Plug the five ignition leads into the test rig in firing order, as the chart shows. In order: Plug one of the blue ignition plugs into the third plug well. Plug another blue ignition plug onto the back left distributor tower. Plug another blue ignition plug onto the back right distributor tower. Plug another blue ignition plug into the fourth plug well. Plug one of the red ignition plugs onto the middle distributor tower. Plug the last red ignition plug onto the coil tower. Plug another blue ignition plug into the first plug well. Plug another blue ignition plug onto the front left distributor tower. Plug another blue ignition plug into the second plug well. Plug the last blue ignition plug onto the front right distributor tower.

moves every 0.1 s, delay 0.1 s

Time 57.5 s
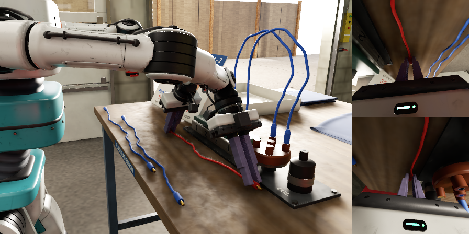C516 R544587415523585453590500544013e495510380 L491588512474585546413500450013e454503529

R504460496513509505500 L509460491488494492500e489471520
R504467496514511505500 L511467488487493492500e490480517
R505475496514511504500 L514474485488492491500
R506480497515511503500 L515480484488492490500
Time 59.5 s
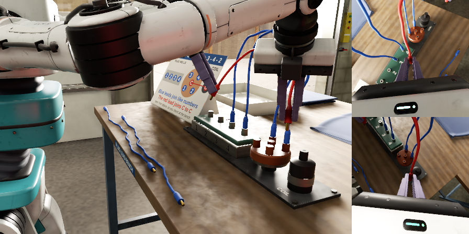C516 R558545405523584549591499459013e477507339 L529546468549584478457501410013e448490538

R521498507511510495500 L544503465494494488500
R522500509510509494500 L545505466496494489500
R521504511510508494500 L544508467496494488500
R519508511510508494500 L541513469496494488500
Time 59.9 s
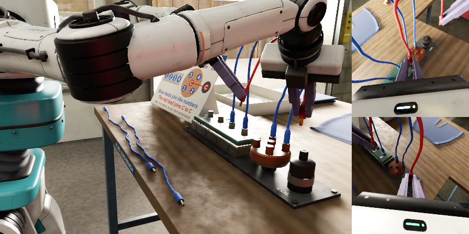C516 R567545409537573558584499446013e476511337 L548547452564573477466500406013e456495522

R513517511510506493500 L531522474496496488500
R505526510509503493500 L520529481497498488500
R500525508507501495500 L510526488498499491500
R498518505505500497500 L503519494498500495500
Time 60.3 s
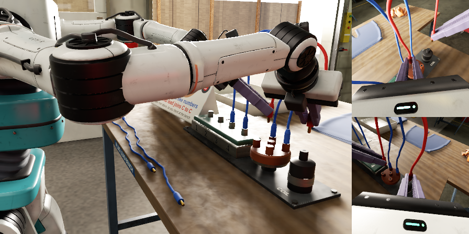C516 R572553414548560564580500440013e473517335 L560557441577560477471500404013e459505512

R498509502 L500511498499500497500
hold
hold
hold
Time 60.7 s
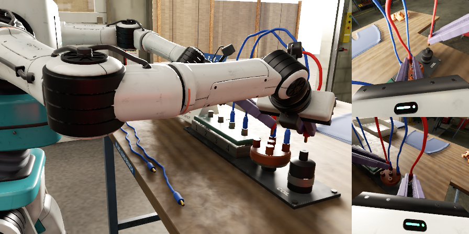C516 R571557414549557566580500440013e472519334 L560561440579556476471500404013e459508512

R500501500
hold
R500500500
hold
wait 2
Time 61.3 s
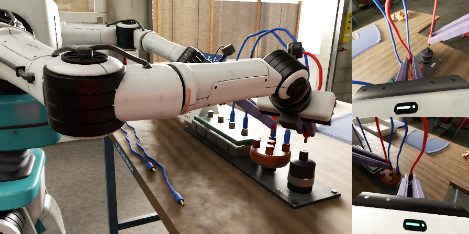C516 R572557414549557566580500440013e472519334 L560561440579556476471500404013e459508512

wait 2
R500503501 L501503500
R501507501 L501506500
R501509500 L501508500
R500508500 L501508500
R500507500 L500507500
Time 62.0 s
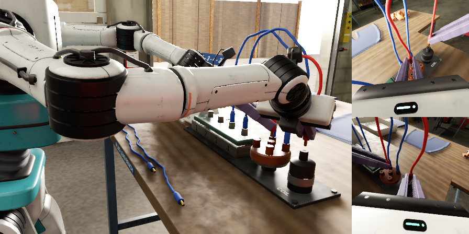C516 R572560415549557566580500440013e473520335 L561563440579557476471500404013e459510511

R500508500 L500507500
R500508500 L500508500
R500508501 L500508500
R500510500 L500509500
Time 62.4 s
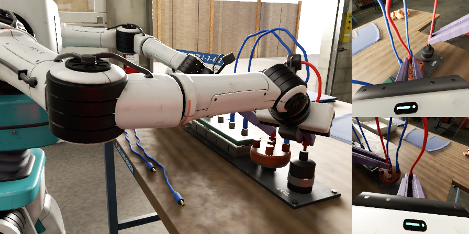C516 R572563415549557566580500441013e473521335 L561566440579556476471500404013e458512511

R501511500 L501510500501500501500
L501509500
hold
hold
